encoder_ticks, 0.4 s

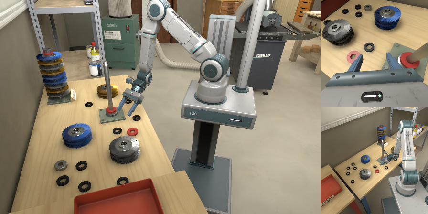R joints 104 48 8 128 100 42 5, 171 -437 78, 70 -29 -65, -39 -92 0, 70. Torso joints 509. Base. Camera 1102 27 730, -82 -23 -52, -28 96 1
3231,2590,2138,3499,3188,2531,2108,70,509,0,0,2048

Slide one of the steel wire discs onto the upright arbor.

3117,2560,2207,3565,3379,2494,2017,70,507,0,0,2048
